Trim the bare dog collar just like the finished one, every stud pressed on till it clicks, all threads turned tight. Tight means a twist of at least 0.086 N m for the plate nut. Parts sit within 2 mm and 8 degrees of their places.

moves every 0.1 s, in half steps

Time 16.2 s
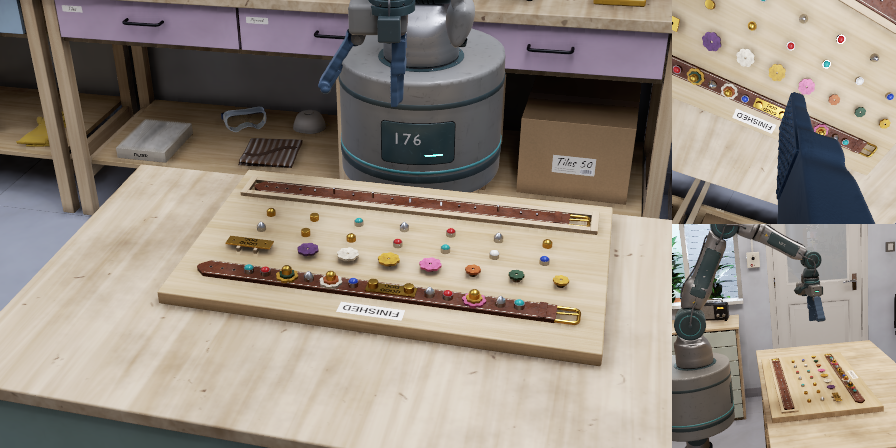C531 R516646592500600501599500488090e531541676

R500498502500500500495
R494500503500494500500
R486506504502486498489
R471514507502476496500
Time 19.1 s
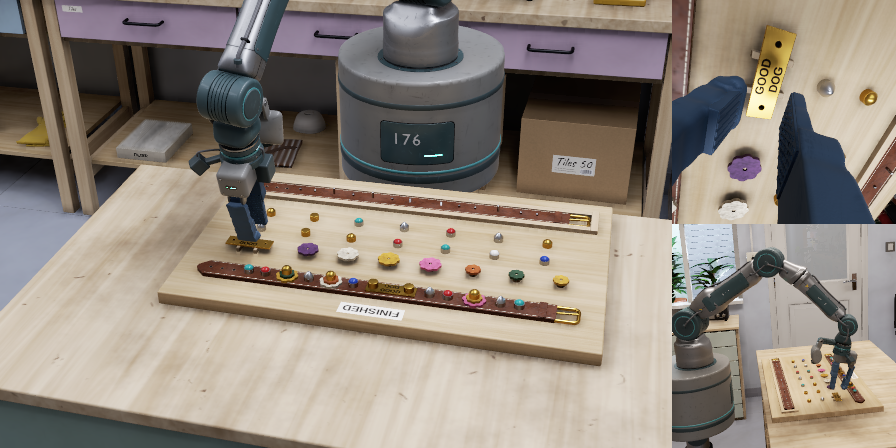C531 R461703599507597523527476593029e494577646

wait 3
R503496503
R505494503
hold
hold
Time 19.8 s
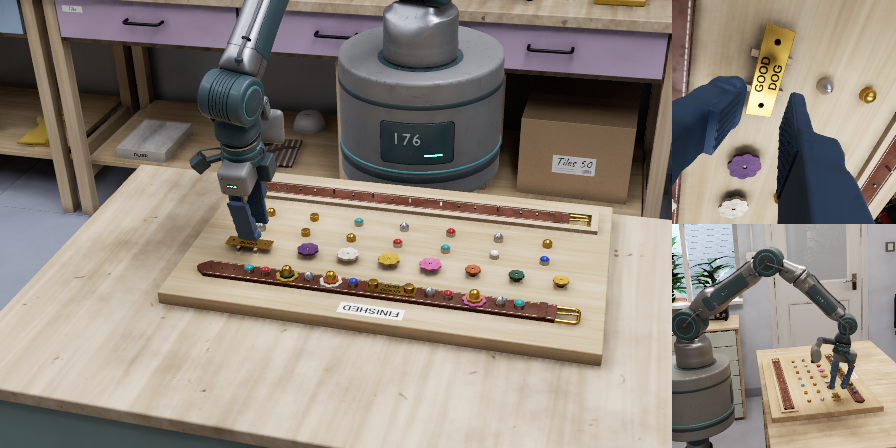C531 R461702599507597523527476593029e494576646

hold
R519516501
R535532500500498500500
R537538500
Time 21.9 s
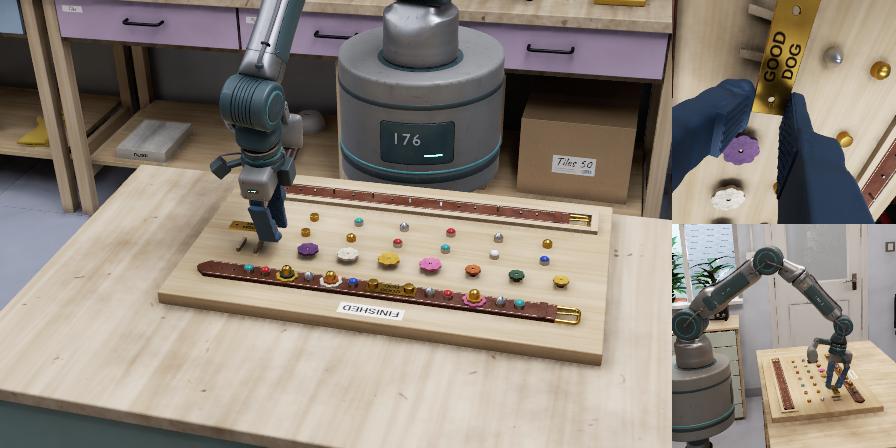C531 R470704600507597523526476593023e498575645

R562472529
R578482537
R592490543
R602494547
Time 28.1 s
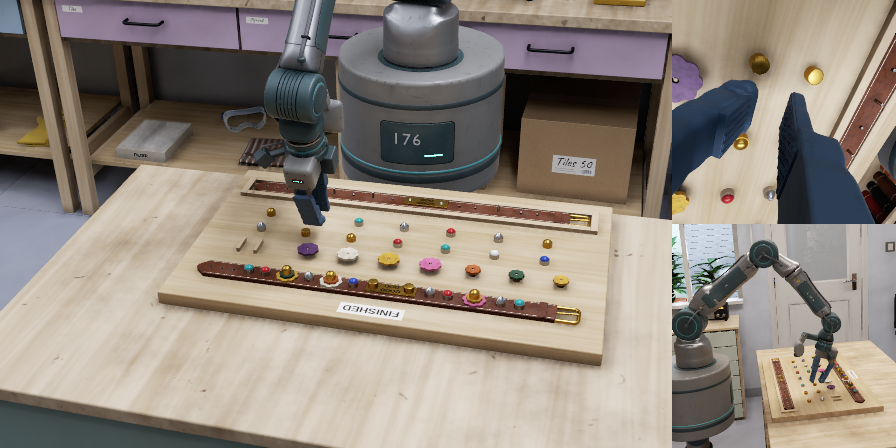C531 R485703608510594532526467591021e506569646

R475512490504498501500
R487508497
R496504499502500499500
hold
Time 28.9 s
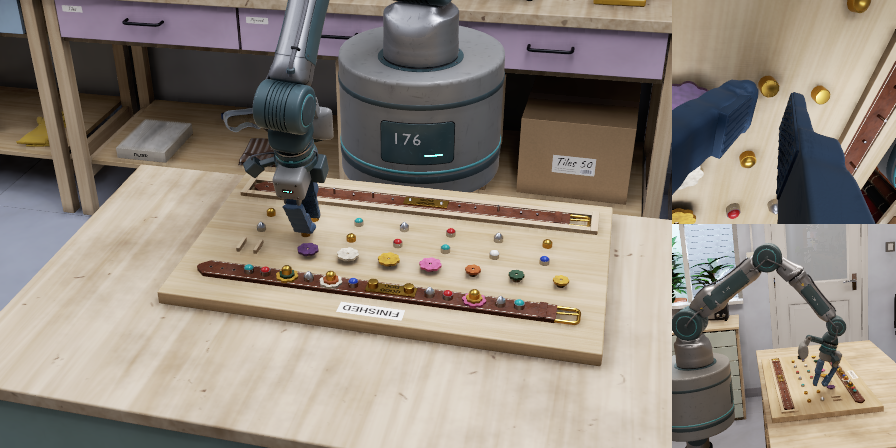C531 R482705608510594533525465590021e503573643

R490520515
R491530515
R496530507
R501526504
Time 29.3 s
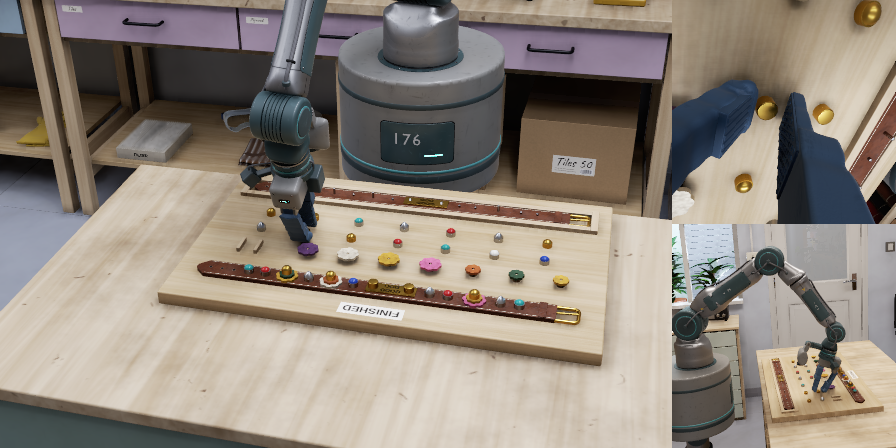C531 R481711610510594534525465590021e501576642

R501518504
R502510506
R502510506500500500493
hold
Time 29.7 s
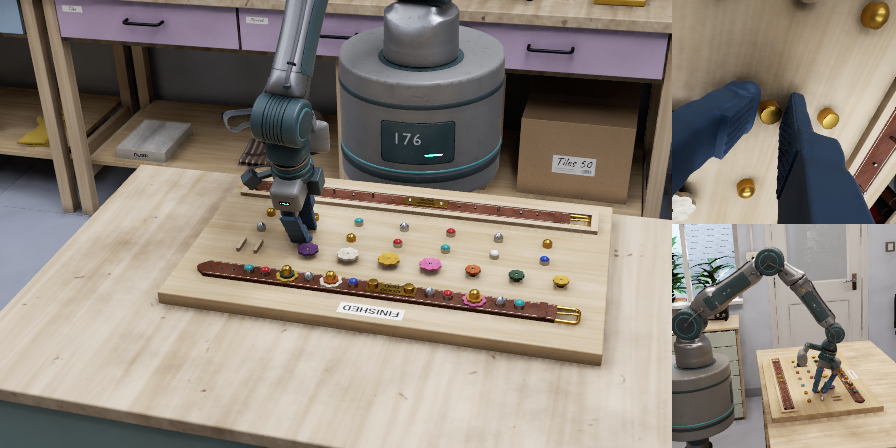C531 R481712609509594532525467591019e501577642

hold
hold
hold
hold
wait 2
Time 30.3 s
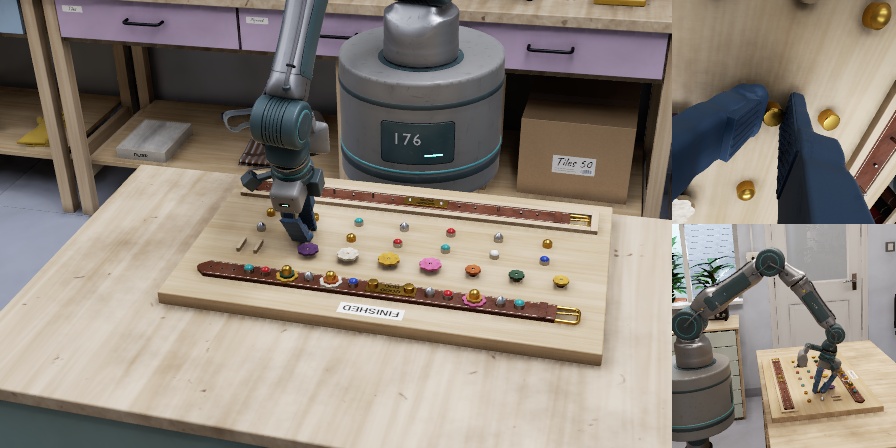C531 R481713609510594533525466591014e501577642

R503496505
R503484505
R506468507
R510454506
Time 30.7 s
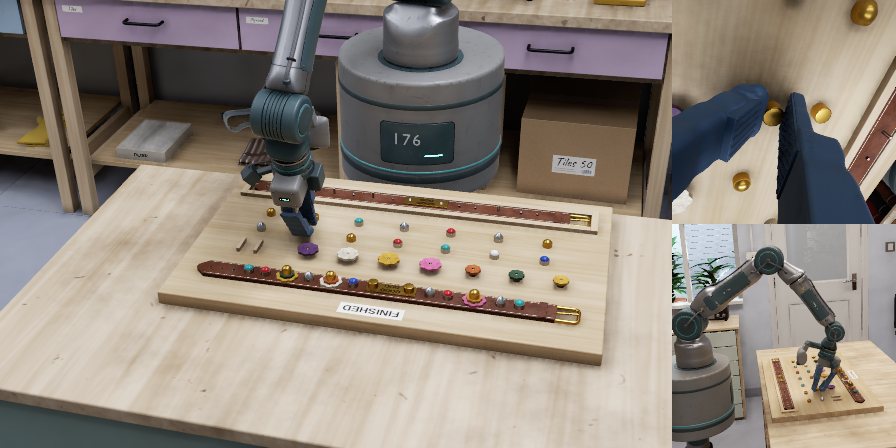C531 R481709610510594533525465590014e501575643

R525452508
R542458511
R567468517
R587480522
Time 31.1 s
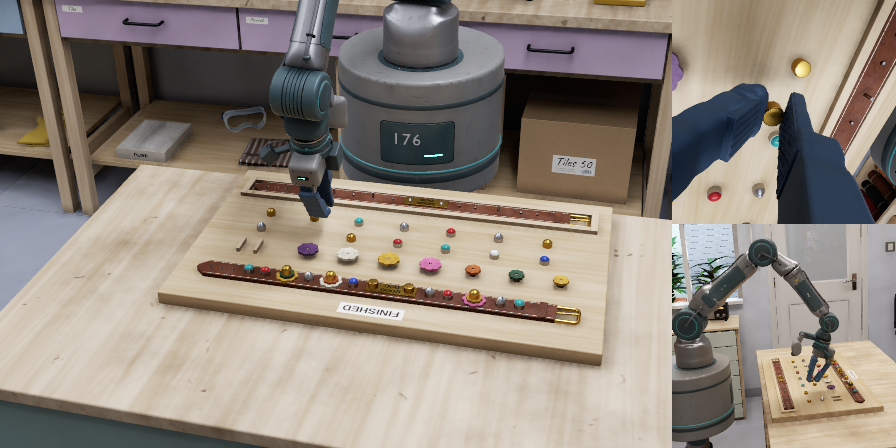C531 R491702613510594533525466590014e507568646

R602490527
R609496527
R611498529
R612496530
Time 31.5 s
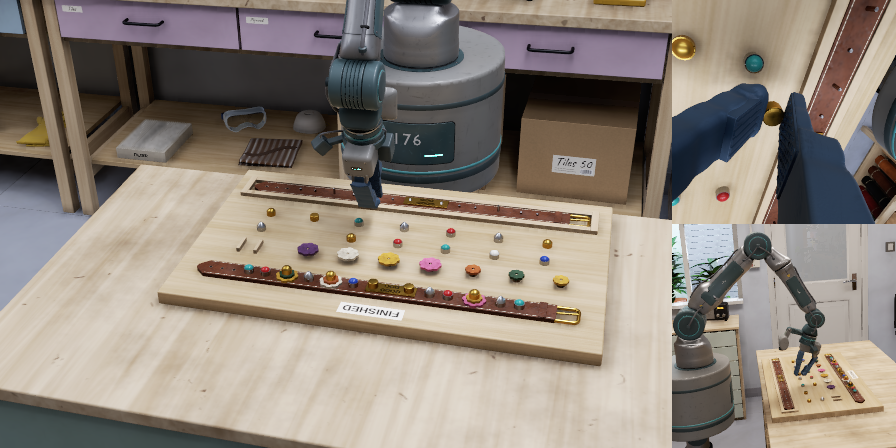C531 R512701618509594533525466591014e518562648

R613498530
R611498529
R600502527
R585504523
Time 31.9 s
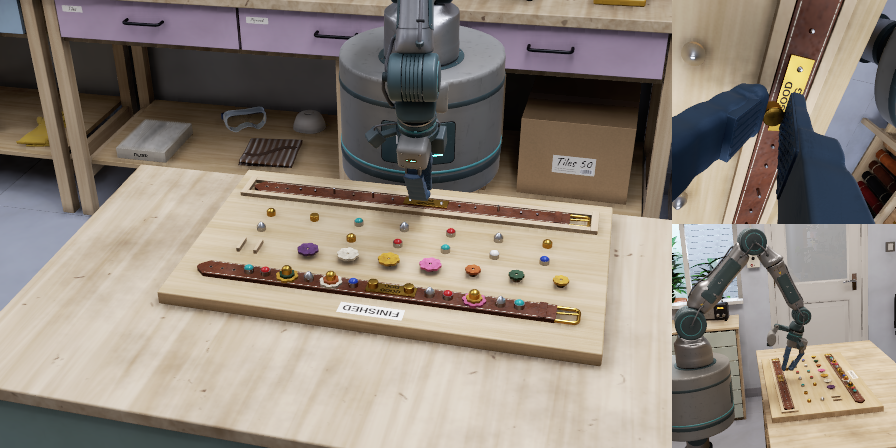C531 R533702623509594533525466590014e531559649

R563510519
R545512513
R527510507
R516506504
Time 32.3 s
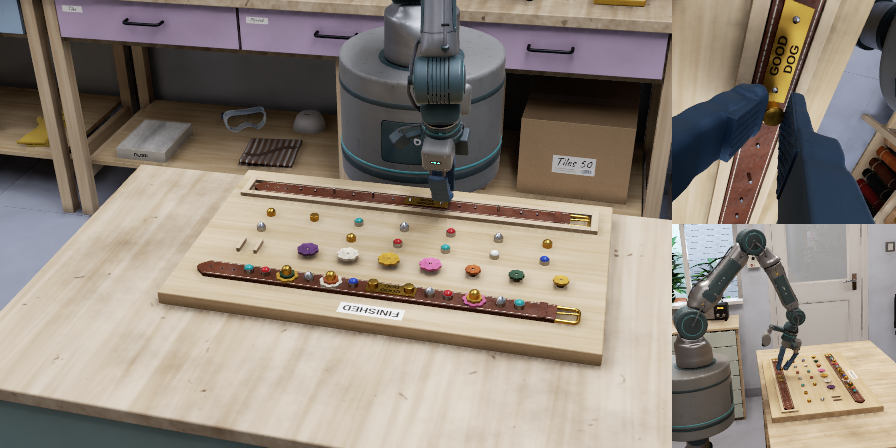C531 R541704625509594533525466590014e536559648

R507502502
R503500503
hold
hold
R492506510
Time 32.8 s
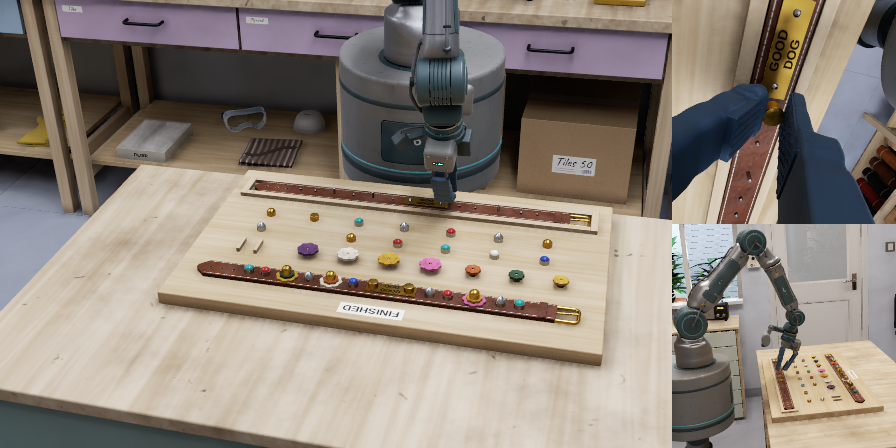C531 R542704625509594533525465590014e537559648

R486514518
R488520518
R494516510
R499514502
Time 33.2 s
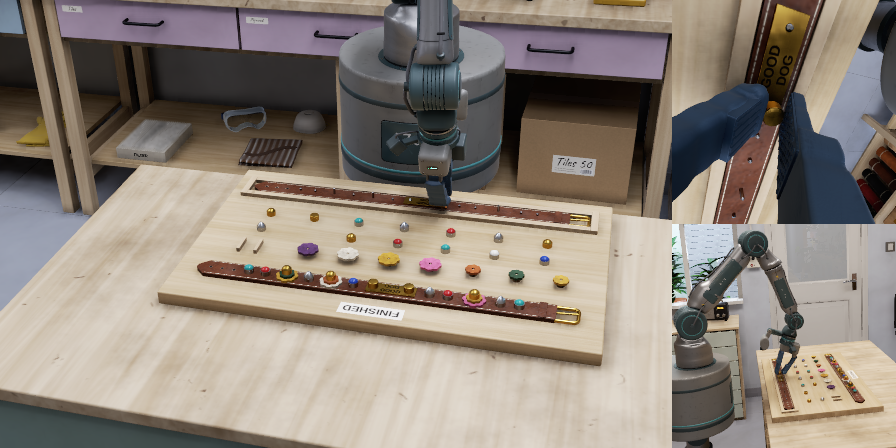C531 R540708628510594533525465590014e536561647

R498510501
R499504498
R499504496
hold
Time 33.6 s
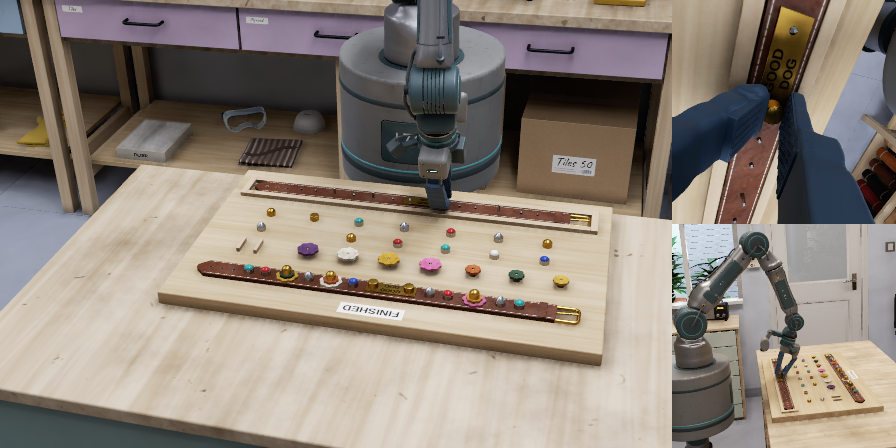C531 R540709628510594534525465590013e535562646

R499502496
hold
hold
R499502498500500500509
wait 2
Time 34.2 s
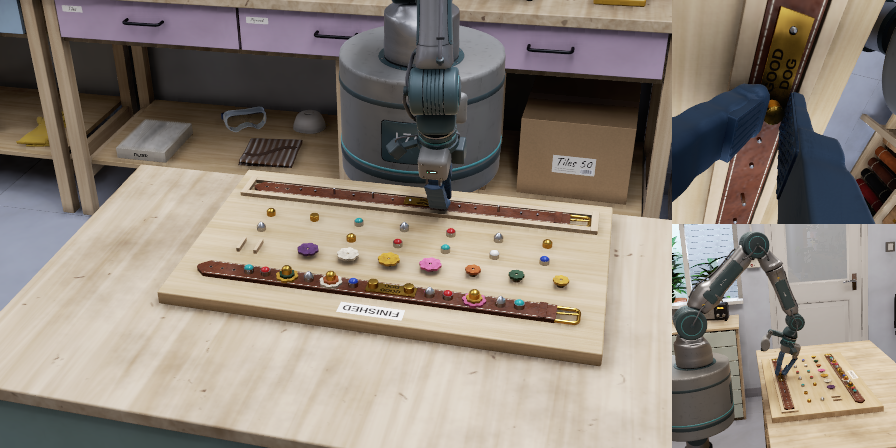C531 R540709627510593534525464590013e535562645

hold
hold
hold
R507502494494500502500
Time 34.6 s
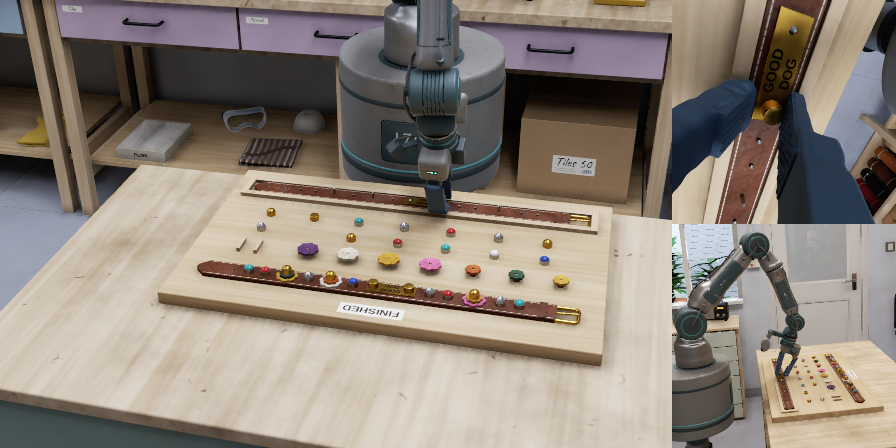C531 R540709627510593534525464590022e535562645

R524502488485500504500
R530500488483500505500
R522498496
R494498508
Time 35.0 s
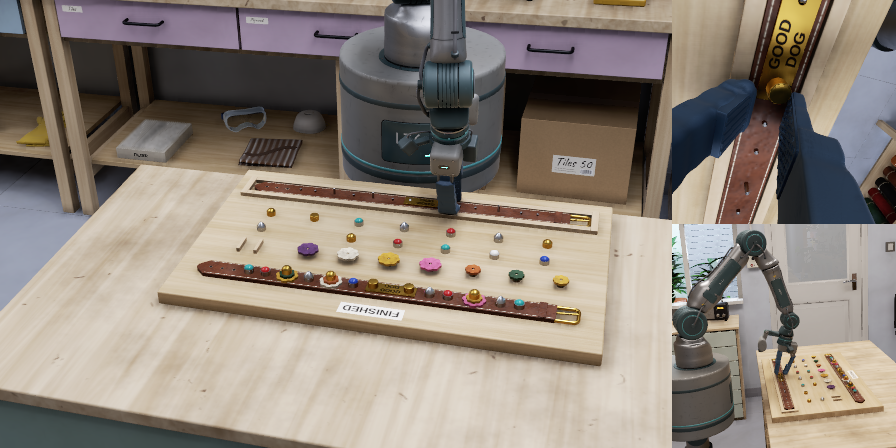C531 R544710626507596527526472593022e539560647

R459498517
R448498516
R466498503
R505500488
